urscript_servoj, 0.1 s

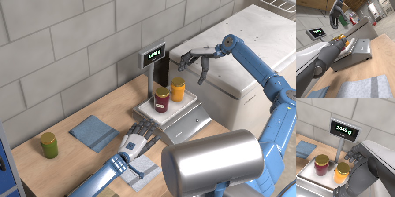R joints 51 78 -44 62 114 -60 -23, 724 -790 316, 9 34 -94, 100 0 9, 109, tips 21 1 177, 30 131 178, 6 131 178, -18 131 173, -39 132 153. L joints 59 3 -93 77 27 -12 36, 656 -391 89, 17 -50 -85, -30 79 -53, 42, tips 79 -147 106, 38 -204 137, 6 -218 145, -25 -205 138, -56 -171 125. Torso joints 296. Camera -162 452 1490, 51 -54 -67, -70 -71 3
servoj([0.8835, 1.3636, -0.7625, 1.0739, 1.9829, -1.0394, -0.3982]) # right
rq_move(52) # right
set_thumb([0.021, 0.001, 0.177]) # right
set_index([0.030, 0.131, 0.178]) # right
set_middle([0.006, 0.131, 0.178]) # right
set_ring([-0.018, 0.131, 0.173]) # right
set_little([-0.039, 0.132, 0.153]) # right
servoj([1.0281, 0.0582, -1.6169, 1.3478, 0.4714, -0.2164, 0.6254]) # left
rq_move(176) # left
set_thumb([0.079, -0.147, 0.106]) # left
set_index([0.038, -0.204, 0.137]) # left
set_middle([0.006, -0.218, 0.145]) # left
set_ring([-0.025, -0.205, 0.138]) # left
set_little([-0.056, -0.171, 0.125]) # left
set_torso([0.296])

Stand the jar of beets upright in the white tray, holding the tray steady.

halt
